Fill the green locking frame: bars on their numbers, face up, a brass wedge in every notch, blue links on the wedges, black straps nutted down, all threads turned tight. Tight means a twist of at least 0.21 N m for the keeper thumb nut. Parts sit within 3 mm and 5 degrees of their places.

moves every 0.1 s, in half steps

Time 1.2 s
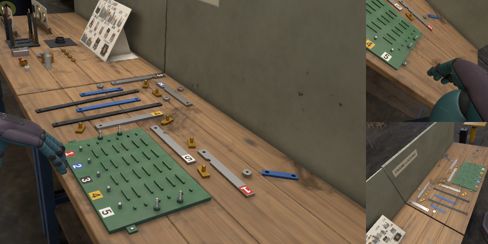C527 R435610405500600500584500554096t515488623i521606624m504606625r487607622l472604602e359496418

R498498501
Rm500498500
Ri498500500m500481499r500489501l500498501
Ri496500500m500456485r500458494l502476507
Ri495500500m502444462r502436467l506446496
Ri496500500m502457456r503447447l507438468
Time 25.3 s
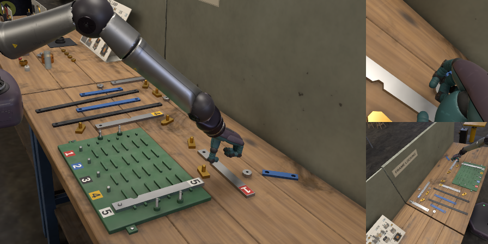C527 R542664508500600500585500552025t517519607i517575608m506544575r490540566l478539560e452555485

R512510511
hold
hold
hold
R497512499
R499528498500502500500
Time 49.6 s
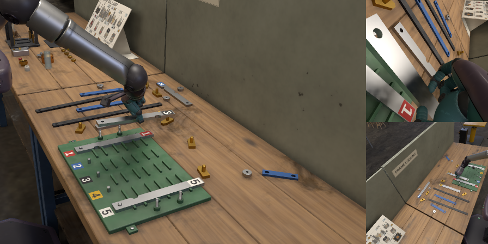C527 R473654551533592520449500586015t520526608i518565609m506545563r490543556l478542551e405553499

R509496365
R510502366
R510512366
R511526371t498517490i504481488
R509538379
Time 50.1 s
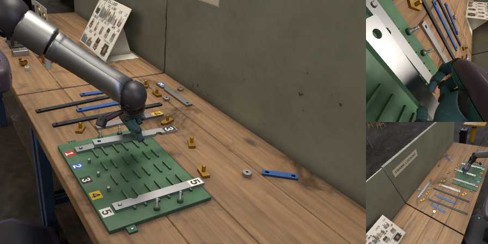C527 R475657523533592520449500586015t520526608i517565609m506545563r490543556l478542551e401560492

R507538402
R503532428
R501520458499500498500
R498508479
Rt497517490
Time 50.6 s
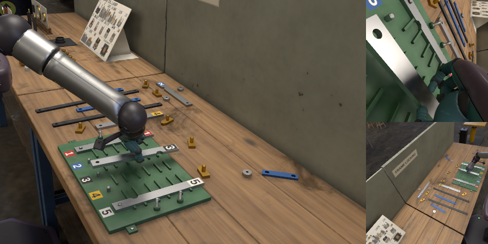C527 R476664508534592520449500586015t519526608i517565609m506545563r490543556l478542551e402570490

hold
hold
hold
hold
R497494502
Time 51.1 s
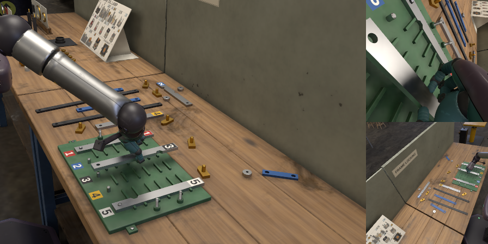C527 R476664508534592520449500586015t518526608i518566609m506545563r490543556l478542551e402570490

hold
hold
R498494501
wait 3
R494498499502500496500
R493504500504500495500
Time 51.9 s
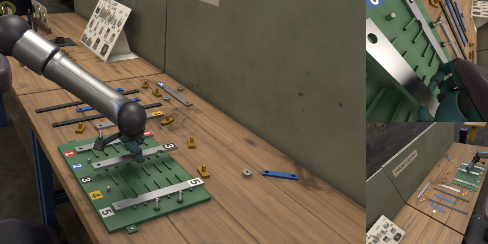C527 R476664508535592520449500586015t517526608i518566609m506545563r490543556l478542551e402570490

R492510498504500495500
R493512500502500496500
R496512501
R496510501501500497500
R497506499
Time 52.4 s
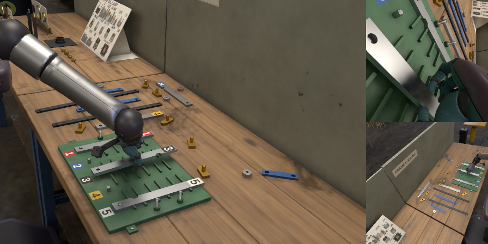C527 R476667508537590522449500586015t517526608i518566609m506545563r490543556l478542551e401572489

hold
hold
hold
R497498502499500503500
R497502502496498505500
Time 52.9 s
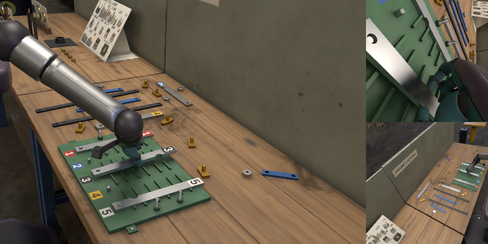C527 R476668508537590522449500586015t517526608i518566609m506545563r490543556l478542551e401573489

R497508502
R497514502496498505500t498516491
R497514502496500505500
R497512502497500507500
R497506499
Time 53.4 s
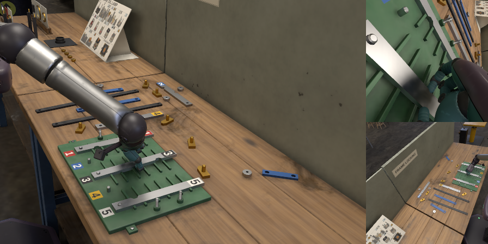C527 R476671508533592520448500586015t517526608i518566609m506545563r490543556l478542551e403575491

hold
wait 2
R498498501t499513493i503484491
Rt499505498i501494498
Rt500499500i500501500
Rt499496500i499503500
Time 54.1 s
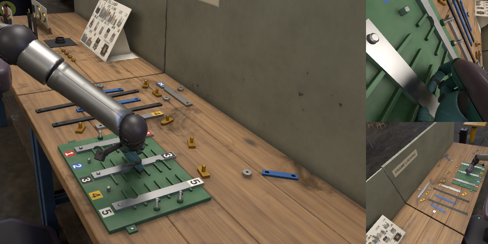C527 R476672508532593520448499586015t517525608i518566609m506545563r490543556l478542551e404576491

Rt499495500i499506500
Rt499492500i499509499m500499505r500500503l500499504
Rt500497499i499506499m500499506r500499503l500499503
Ri500503499m500500506r500498507l501498506
Rt501502499i500499500m500500506r500499503l500499503
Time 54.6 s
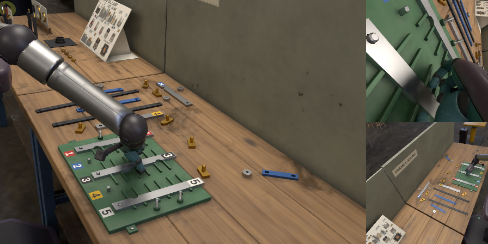C527 R476672508532593520448500586026t516519607i516575608m506544568r490541559l478540554e404576491

Rm500500506
Ri500499500r500500502l500500502
hold
hold
R498488501r500500502l501500502
R498474504r500500502
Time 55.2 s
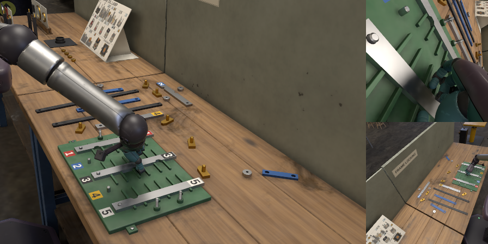C527 R476672508532593520448500586024t517520607i517573608m506544574r490541564l478539558e404576491

R500454514498504501500
R502442532498510501500i500501500
R506448561498518504500r500499501
R510464589496526505500
R516480619496534508500
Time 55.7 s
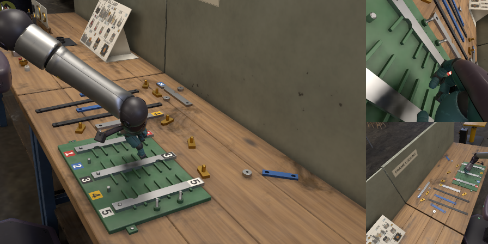C527 R477663516532594516456500590024t517520607i517574608m506544574r490540566l479539559e403566492

R520490640497542509500
R519494650498544511500
R520496654499546510500
R520496654499546510500
R520498654499546510500e542464575
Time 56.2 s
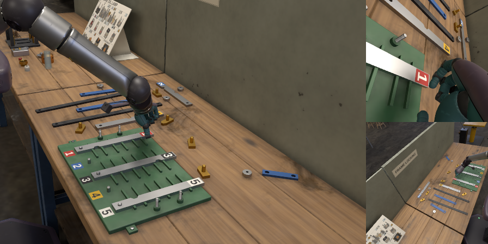C527 R481662542528596505482500598024t517520607i517574608m506544574r490540566l479539559e408556502

R522498653499546510500e545466587
R522498653499546510500
R522496653501546509500
R520496652501546509500
R522496650503546508500
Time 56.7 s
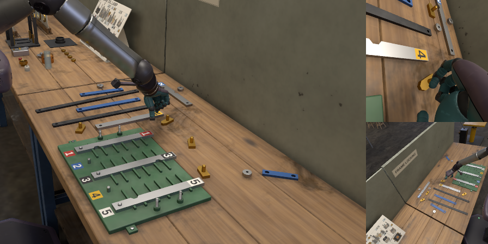C527 R487662577520598496518500598024t517520607i517574608m506544574r490540566l479539559e418550522

R522498653504544509500
R523498652504544509500
R522498653504544509500
R522496650505546508500
R522496650505546508500
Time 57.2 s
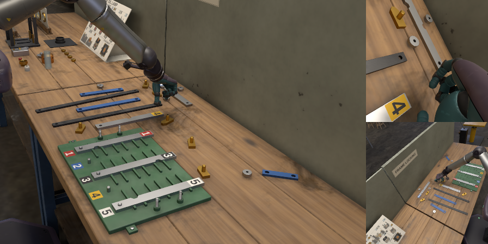C527 R492662605511599494546500589024t517520607i517574608m506544574r490540566l479539559e424548551

R522496650505546508500
R522498650506546506500
R522498650506546506500
R522498646508544504500
R521500634508540504500
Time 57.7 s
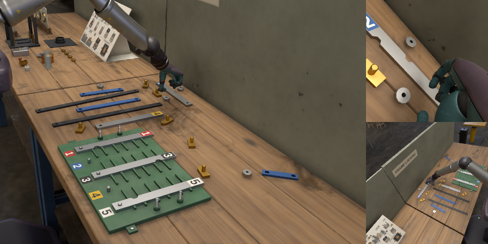C527 R498662639503600497574500567024t517520607i517574608m506544574r490540566l479539559e418552590

R516506616507534503500
R511512586504526502500
R507514558503518501500
R503510529
hold
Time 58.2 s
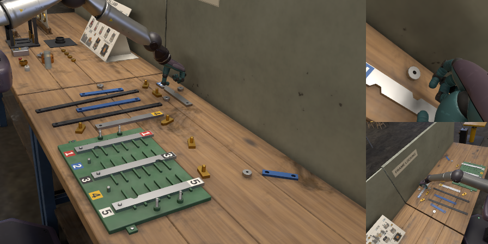C527 R500664658500600500585500552024t517520607i517574608m506544574r490540566l479539559e410565610

hold
hold
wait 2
R501500494
R502500492
hold
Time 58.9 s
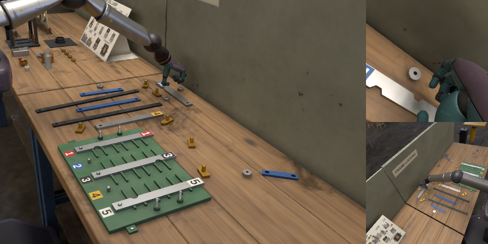C527 R501665658501600500585499552024t517520607i517574608m506544574r490540566l479539559e410566610

hold
hold
R499510498501502502500
R497526499
R497546499
R497556499
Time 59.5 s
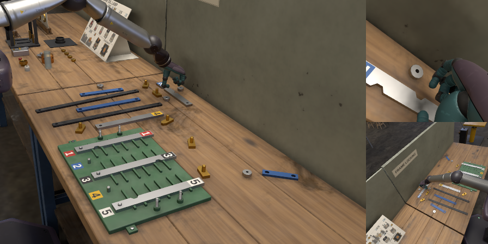C527 R500668658500600500586500551024t517520607i517574608m506544574r490540566l479539559e411568610

R499548498
R499534498t500506500i500495500
R499518498
R499510498i500495500
R498506497i500496500
